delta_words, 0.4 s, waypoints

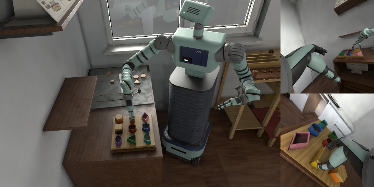R -108 930 915, 1 100 0, 4 -1 -100, 52, tips 13 7 104, 20 72 105, 6 72 105. L 441 842 878, -78 62 11, 52 53 67, 81, tips 13 10 103, 18 -89 104, 3 -90 105. Base. Camera 1005, -4 63 78, 100 6 0

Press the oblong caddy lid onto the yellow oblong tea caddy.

R down 10 tipleft 1 close 15t502532493i499483498m500483496 L right 0 tipaway 0
